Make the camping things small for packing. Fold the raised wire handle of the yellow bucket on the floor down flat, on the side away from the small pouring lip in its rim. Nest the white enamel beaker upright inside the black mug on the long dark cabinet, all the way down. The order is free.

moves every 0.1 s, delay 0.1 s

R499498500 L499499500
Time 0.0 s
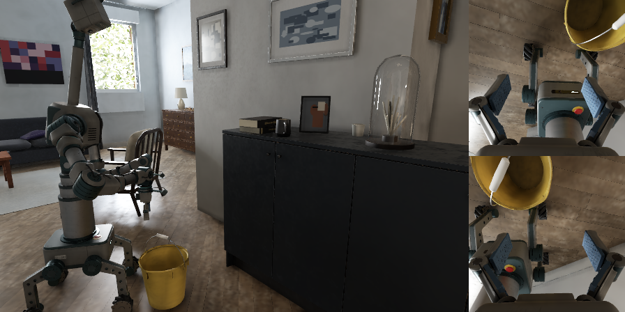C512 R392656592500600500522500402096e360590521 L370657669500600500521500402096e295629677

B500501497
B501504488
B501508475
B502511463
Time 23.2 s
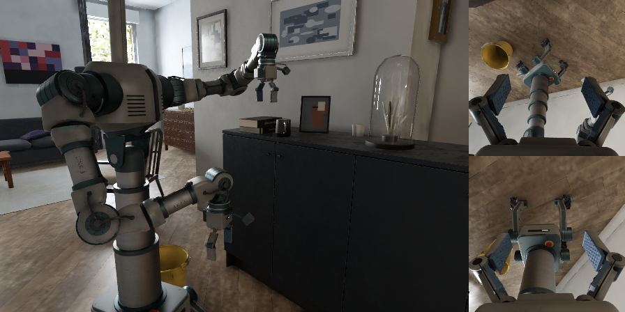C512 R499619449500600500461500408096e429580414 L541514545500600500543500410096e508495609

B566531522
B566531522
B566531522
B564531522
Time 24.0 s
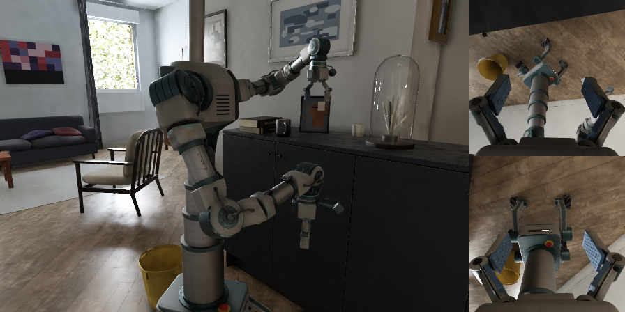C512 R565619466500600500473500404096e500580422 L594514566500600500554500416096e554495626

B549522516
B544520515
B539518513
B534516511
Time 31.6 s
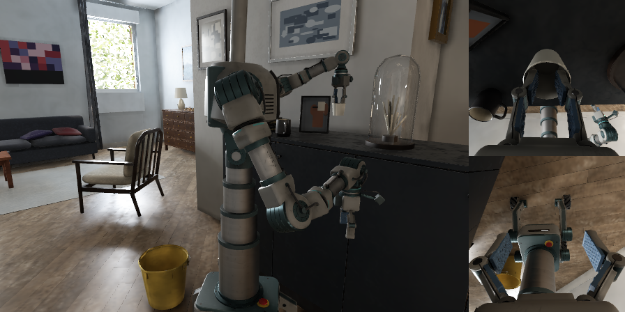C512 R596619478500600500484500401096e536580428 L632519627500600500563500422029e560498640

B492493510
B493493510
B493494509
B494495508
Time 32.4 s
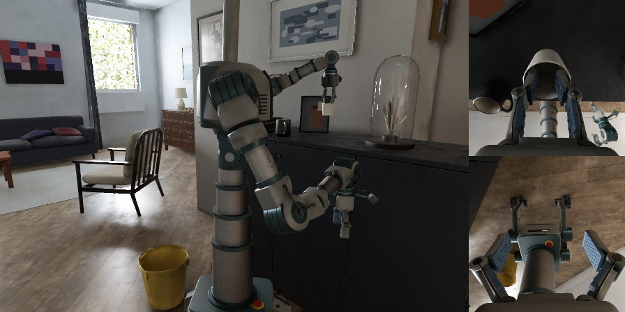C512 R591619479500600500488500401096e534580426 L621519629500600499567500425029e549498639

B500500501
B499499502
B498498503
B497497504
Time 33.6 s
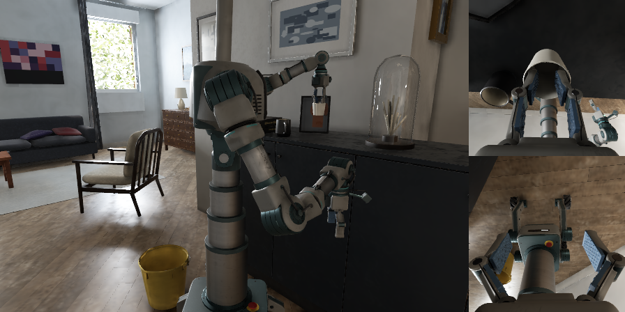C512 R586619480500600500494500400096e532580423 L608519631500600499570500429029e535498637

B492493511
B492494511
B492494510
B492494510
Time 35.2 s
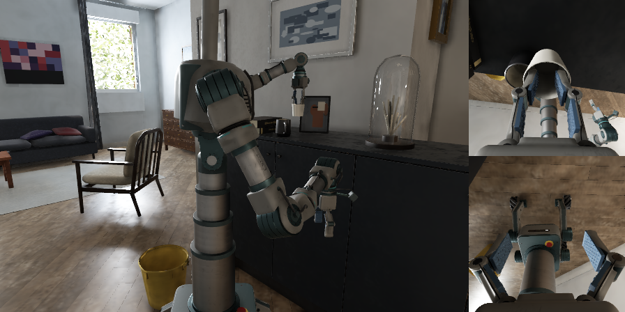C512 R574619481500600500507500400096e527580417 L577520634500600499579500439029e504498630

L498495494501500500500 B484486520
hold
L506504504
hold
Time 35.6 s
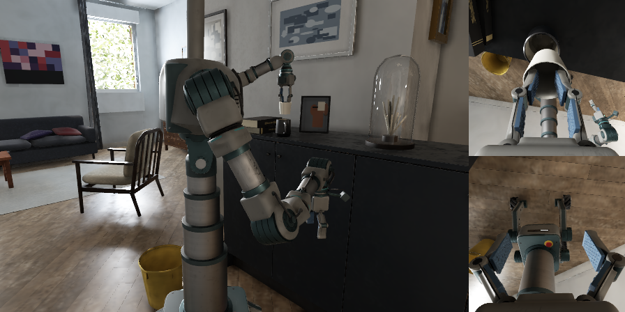C512 R571619479500600500510500401096e526580416 L568519631500600500581501441029e495498627

hold
hold
hold
hold
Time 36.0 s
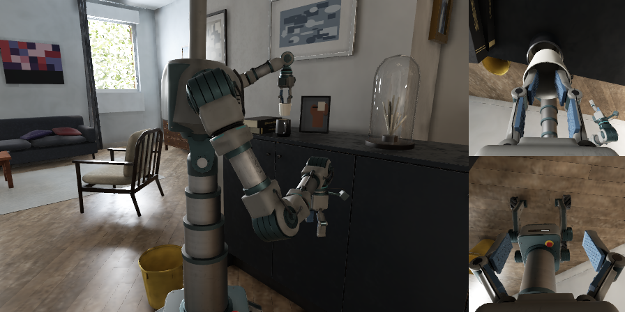C512 R570619481500600500510500401096e526580416 L567519634500600500581500442029e495498628

hold
hold
hold
hold
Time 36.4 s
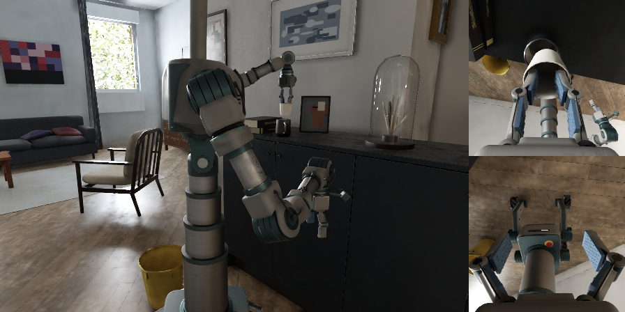C512 R571619480500600500510500401096e526580415 L568519632500600500581500441029e495498627

hold
hold
hold
L495503500501500500500
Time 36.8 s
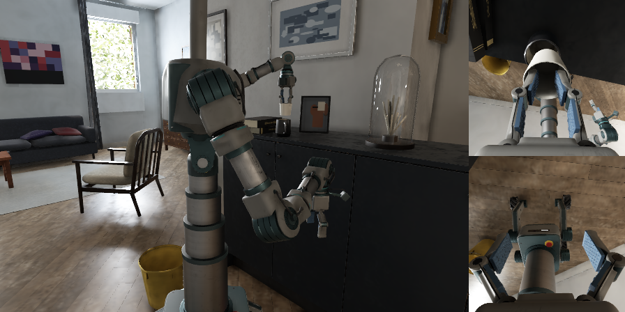C512 R571619480500600500510500401096e526580416 L568519633500600500581500441029e495498627

L491509501502500500500
L493514501
L496516500
L499517498
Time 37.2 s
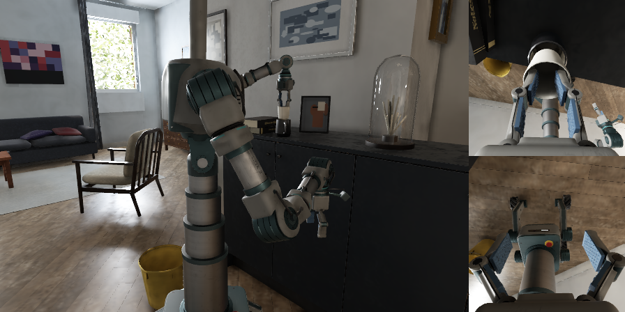C512 R571619480500600500510500401096e526580416 L565525634500600502581501441029e491500628

L499517498
L499516499
L499516499
L499515499
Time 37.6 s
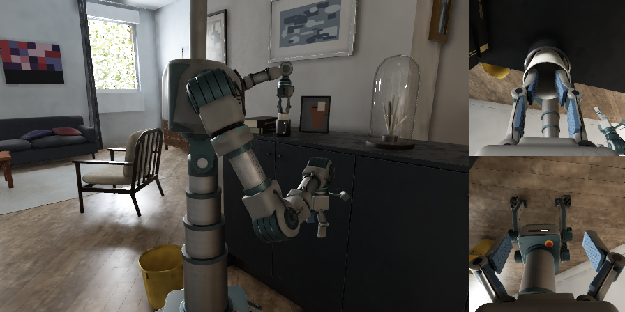C512 R571619480500600500510500401096e526580416 L565532634500600502581501441029e489501629

L499513498
L499506498
hold
hold
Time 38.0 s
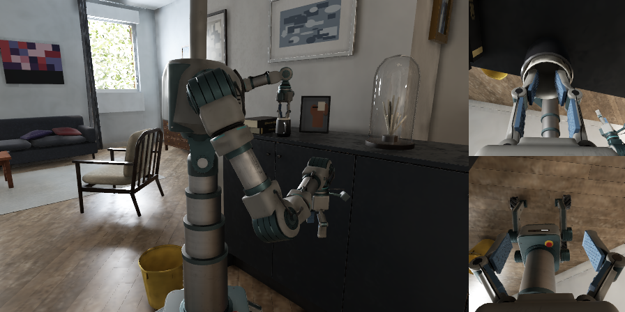C512 R571619480500600500510500401096e526580416 L565538633500600502581501441029e488502629

hold
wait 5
L498498498500500501500
L498499498
L499500498
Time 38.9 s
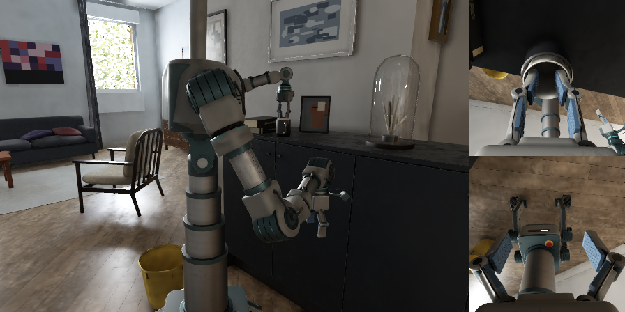C512 R571619480500600500510500401096e526580416 L565538633499600502581502441029e488502629

L499500499
L499500499
L499500499
L499500498
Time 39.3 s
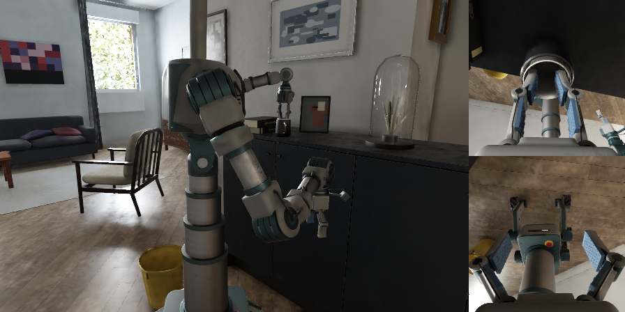C512 R571619480500600500510500401096e526580416 L565539633499600501581502441029e488502629

hold
L499499498
L499500499
L499500499
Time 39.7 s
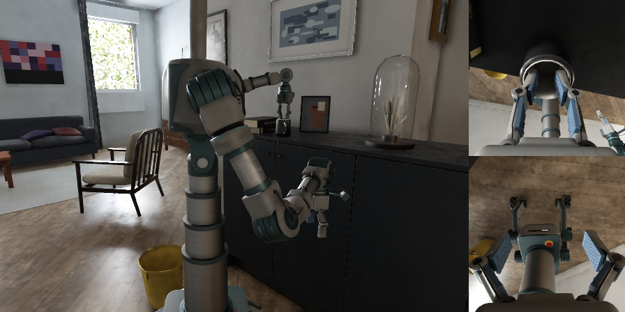C512 R571619480500600500510500401096e526580416 L565539633499600501581502441029e488503629

L499500498
L499500498
L499500498
L499502499
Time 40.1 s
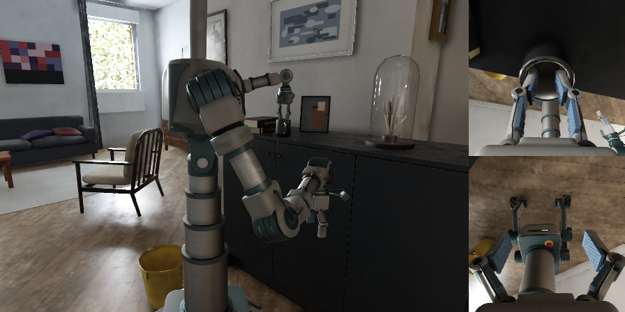C512 R571619480500600500510500401096e526580416 L566540633499600501581502441029e488503629

L499503499
L499503498
L499503498
L499503498
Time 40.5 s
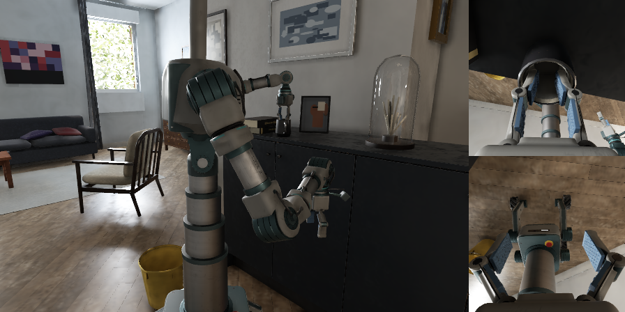C512 R571619480500600500510500401096e526580416 L565543633499600502581502441029e488503629

L499503499
L499503499
L499503498
L499503498
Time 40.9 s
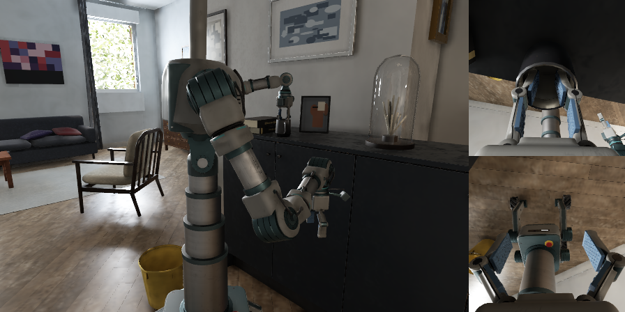C512 R571619480500600500510500401096e526580416 L565545633499600501581502441029e487504629

L499502499
L499498499
hold
hold
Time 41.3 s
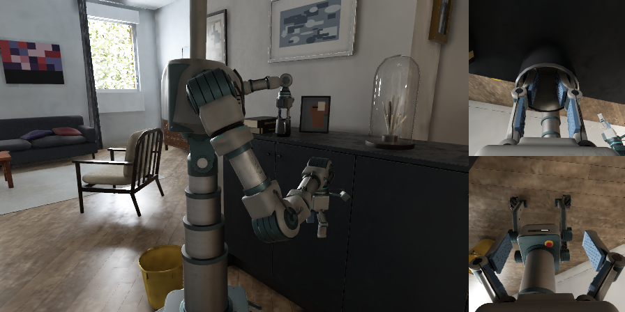C512 R571619480500600500510500401096e526580416 L565545633499600501581502441029e487504629

hold
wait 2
L499497498500500500490
L499497498500500500490
L499498499500500500487
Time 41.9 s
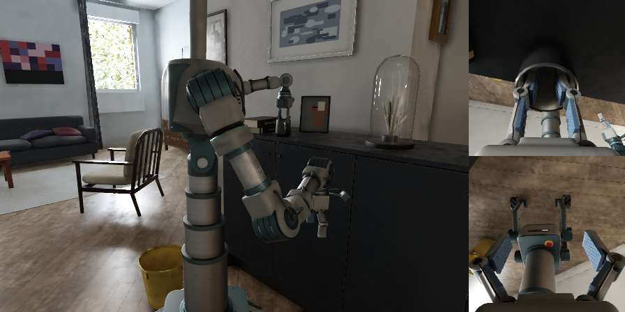C512 R571619480500600500510500401096e526580416 L565545633499600501581502441021e487504629

hold
hold
hold
L499497498
L499488498500500499500
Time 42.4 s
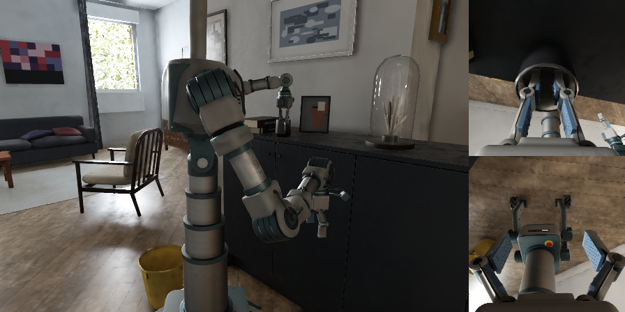C512 R571619480500600500510500401096e526580416 L565545633499600501581502441014e487504629

L499476499499500499500
L499465499
L498458497499500499540
L495456492500500499540
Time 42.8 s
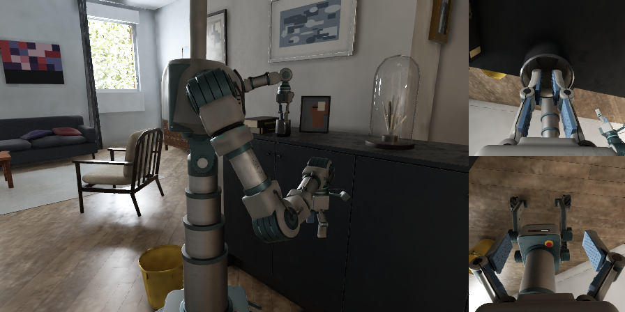C512 R571619480500600500510500401096e526580416 L565537633500600500581500441014e488502629

L492458488500500500540
L491466486500500501540e505490498
L493475488500500500540e502487498
L496486493500500500536e500490499
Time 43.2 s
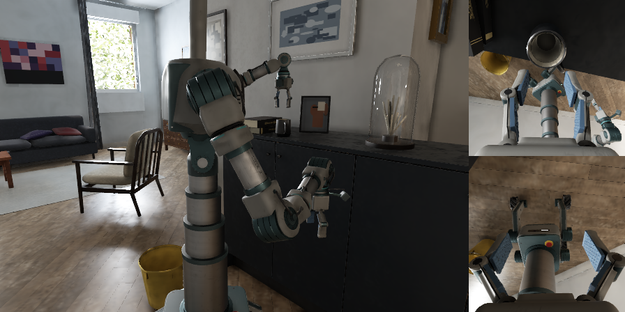C512 R571619480500600500510500401096e526580416 L563520629500600500581499441060e490499628

hold
hold
hold
hold
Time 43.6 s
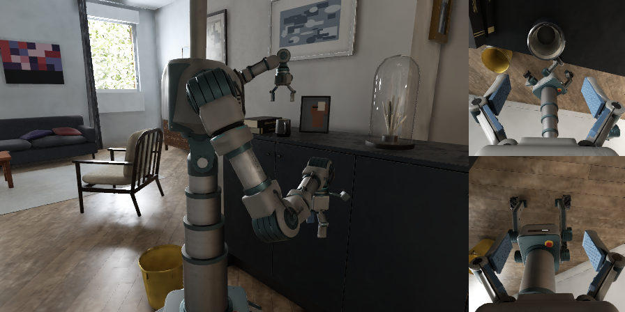C512 R571619480500600500510500401096e526580416 L562517628500600500581499442096e490496628

hold
hold
hold
hold
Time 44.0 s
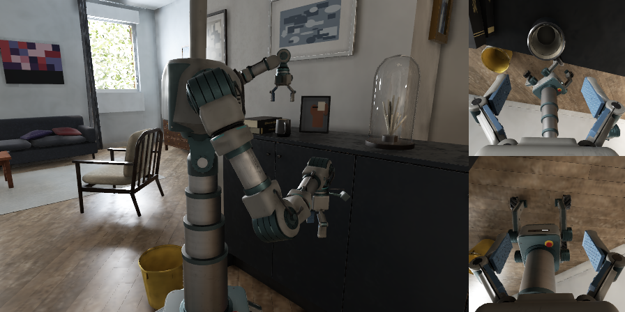C512 R571619480500600500510500401096e526580416 L562517628500600499581499441096e490496628

hold
hold
hold
hold
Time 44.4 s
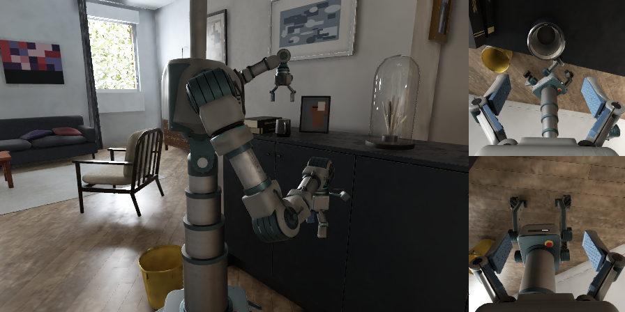C512 R571619480500600500510500401096e526580416 L562517628500600499581499441096e490496628

done
